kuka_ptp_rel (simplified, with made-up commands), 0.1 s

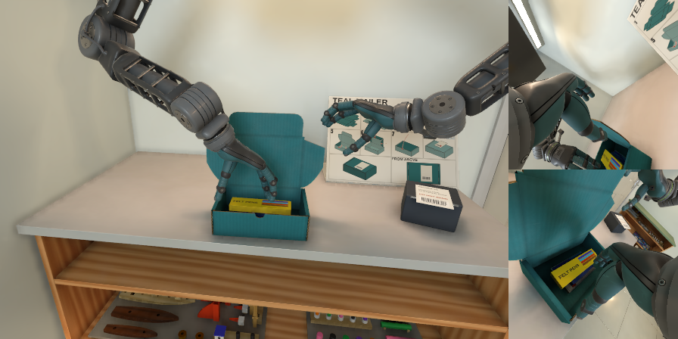R joints -6 42 -55 114 -129 59 112, 157 -85 98, 1 -5 -100, -40 92 -5, 96, tips 15 -11 123, 21 104 124, 4 105 125, -13 105 122. L joints 13 71 -92 118 136 -46 -163, 18 129 209, -12 -71 -69, 64 48 -60, 77, tips 15 -1 125, 21 -93 126, 4 -93 126, -13 -93 121. Torso joints 601. Base. Camera 738 14 387, -92 -12 -36, -14 99 2

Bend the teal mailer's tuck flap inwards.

R: PTP_REL {A1 -2.97, A2 0.22, A3 2.46, A4 0.69, A5 -2.55, A6 -3.01, A7 5.03}
R: GRIP(95.4)
L: PTP_REL {A1 0.06, A2 -0.33, A3 0.02, A4 -0.19, A5 -0.10, A6 -0.25, A7 0.06}
